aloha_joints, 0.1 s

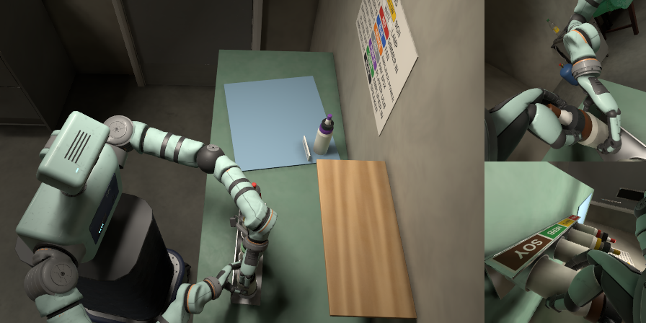R joints 53 54 -48 115 52 -42 -29, 562 -81 96, 84 8 -53, -9 100 0, 50, tips 14 8 105, 17 71 105, 3 70 105. L joints 92 20 -49 58 121 -91 -12, 567 -83 175, 0 0 -100, 3 100 0, 35, tips 14 -15 104, 19 -64 105, 5 -62 105. Torso joints 204. Base. Camera 621 -439 1306, -11 54 -83, 98 20 0
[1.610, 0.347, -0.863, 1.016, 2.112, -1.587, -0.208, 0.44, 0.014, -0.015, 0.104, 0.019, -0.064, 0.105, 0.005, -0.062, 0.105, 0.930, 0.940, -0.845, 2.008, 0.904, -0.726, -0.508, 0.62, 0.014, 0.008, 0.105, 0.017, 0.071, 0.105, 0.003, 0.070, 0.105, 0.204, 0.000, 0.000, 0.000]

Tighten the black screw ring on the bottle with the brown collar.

[1.610, 0.345, -0.861, 1.012, 2.121, -1.595, -0.219, 0.26, 0.012, -0.045, 0.095, 0.018, -0.047, 0.101, 0.005, -0.048, 0.100, 0.937, 0.948, -0.854, 2.003, 0.921, -0.705, -0.532, 0.43, 0.013, 0.038, 0.099, 0.017, 0.052, 0.103, 0.004, 0.058, 0.103, 0.204, 0.000, 0.000, 0.000]
